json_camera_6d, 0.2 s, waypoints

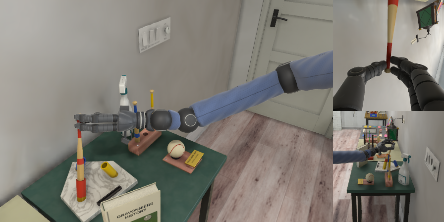R -277 31 823, -98 -1 -20, 19 17 -97, 5, tips 0 -15 176, 15 12 178, -15 15 178. Base. Camera 758, 1 -83 -56
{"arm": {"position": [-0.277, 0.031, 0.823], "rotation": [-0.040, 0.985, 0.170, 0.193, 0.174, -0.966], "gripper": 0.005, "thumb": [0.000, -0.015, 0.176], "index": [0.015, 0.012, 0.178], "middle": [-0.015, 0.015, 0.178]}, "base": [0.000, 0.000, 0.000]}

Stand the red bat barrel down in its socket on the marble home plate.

{"arm": {"position": [-0.277, 0.051, 0.827], "rotation": [-0.041, 0.985, 0.169, 0.193, 0.174, -0.966], "gripper": 0.000, "thumb": [0.000, 0.009, 0.164], "index": [0.015, -0.006, 0.170], "middle": [-0.015, -0.008, 0.167]}, "base": [0.000, 0.000, 0.000]}
